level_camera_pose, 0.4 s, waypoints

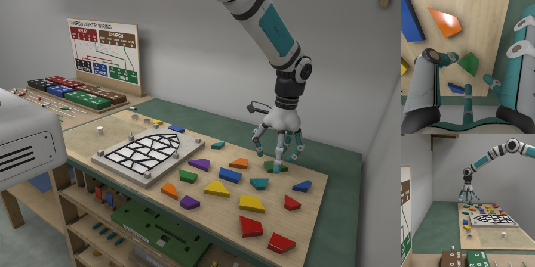R 243 369 644, -1 100 0, 100 1 6, 70, tips 0 -43 147, 112 -36 130, 25 35 147, -25 35 147, -112 -36 130. Base. Camera 438, 2 44 90, 100 -5 0
R561592411499600500600501506070t500500500i500500500m500500500r500500500l500500500 B500500500

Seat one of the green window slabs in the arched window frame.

R562598411500600500600500502071t500499500i502499498l498499498
